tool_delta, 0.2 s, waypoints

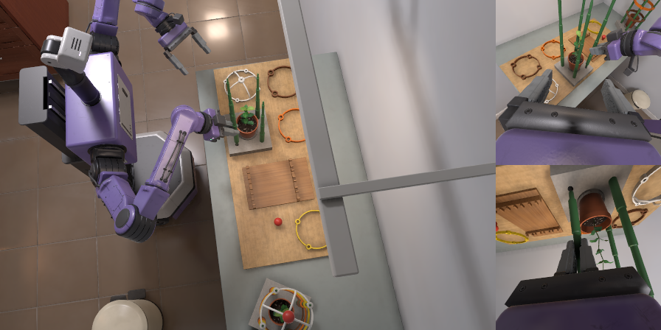R -74 1292 529, 67 73 13, -20 0 98, 13. L -191 1168 719, 61 59 -54, -66 0 -75, 94. Base. Camera 1477, -2 95 30, 100 2 0

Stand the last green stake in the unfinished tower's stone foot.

R502500501500500500487 L500500500 B500500500
